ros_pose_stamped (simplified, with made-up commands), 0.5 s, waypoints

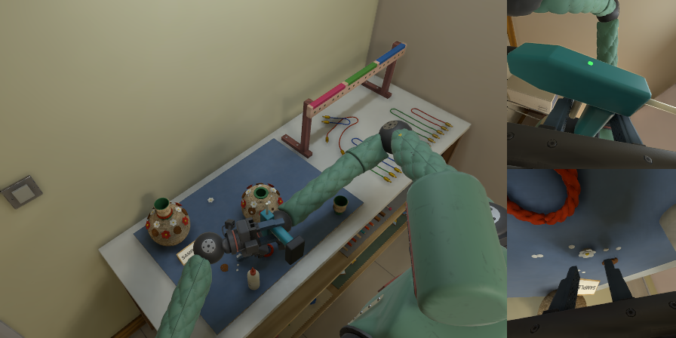R 642 23 825, 37 56 -74, -83 56 0, 36. L 483 -17 1121, -44 -90 1, 12 -5 99, 48. Base. Camera 53 427 2083, 51 -42 -75, -67 -74 -4
right_pose: {position: {x: 0.6424, y: 0.0233, z: 0.8248}, orientation: {x: -0.440, y: 0.824, z: 0.169, w: 0.316}}
right_gripper: {position: 0.0364}
left_pose: {position: {x: 0.4833, y: -0.0166, z: 1.1209}, orientation: {x: 0.695, y: -0.115, z: -0.203, w: 0.680}}
left_gripper: {position: 0.0484}
base: {forward: 0.0000, left: 0.0000, turn_left: 0.000}

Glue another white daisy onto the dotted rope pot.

right_pose: {position: {x: 0.6429, y: 0.0220, z: 0.8075}, orientation: {x: -0.440, y: 0.823, z: 0.169, w: 0.317}}
right_gripper: {position: 0.0304}
left_pose: {position: {x: 0.4836, y: -0.0167, z: 1.1214}, orientation: {x: 0.695, y: -0.115, z: -0.204, w: 0.680}}
left_gripper: {position: 0.0475}
